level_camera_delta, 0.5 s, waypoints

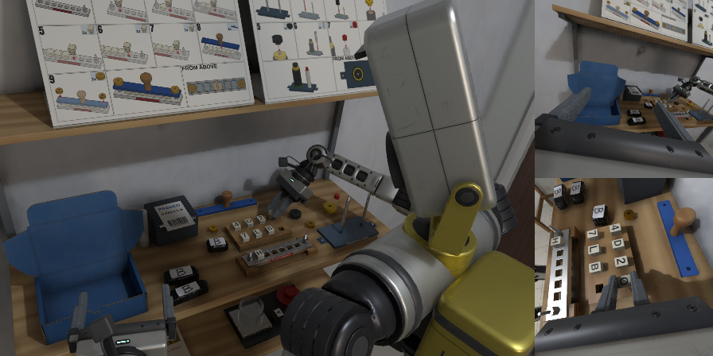R 86 724 994, -56 76 -32, -49 0 87, 23. L -173 512 447, -26 7 96, 97 4 26, 110. Base. Camera 774, 5 52 85, 100 -9 0

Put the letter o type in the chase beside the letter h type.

R494464434499500499477 L500500499 B500500500
